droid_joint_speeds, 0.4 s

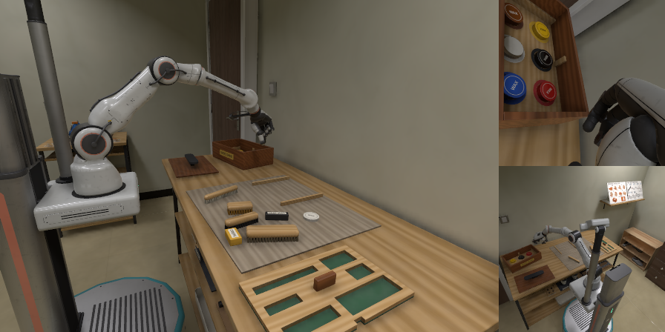R joints -12 42 68 17 38 -81, 845 213 151, 31 -19 -93, 53 85 1, 31, tips 23 30 159, 22 103 161, 9 62 105, -14 57 93, -30 55 84. Torso joints 478. Base. Camera 200 -1002 440, 40 87 -29, 91 -41 1

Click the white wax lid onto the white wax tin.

[0.43, -0.20, 0.35, 0.33, 0.14, -0.46, 0.77, 0.000, 0.000, 0.000, 0.000, 0.000, 0.000, 0.000, 0.000, 0.000, 0.000, 0.000, 0.000, 0.000, 0.000, 0.000, 0.000, 0.000, 0.000, 0.000]
